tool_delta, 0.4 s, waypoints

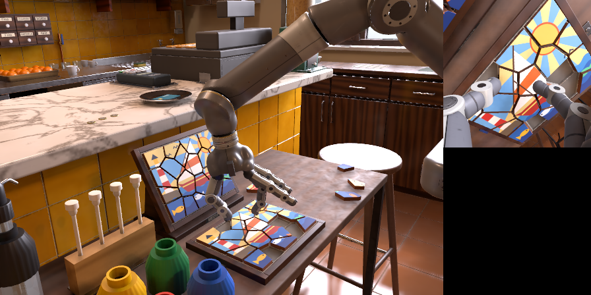R 35 456 842, 18 98 0, 98 -18 2, 47, tips 0 -36 176, 30 124 157, 0 34 178, -30 124 157. Base. Camera 517, -1 33 94, 100 3 0

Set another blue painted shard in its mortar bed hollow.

R573620516507500500503t500499500i500500500m500501500r500500500 B500500500
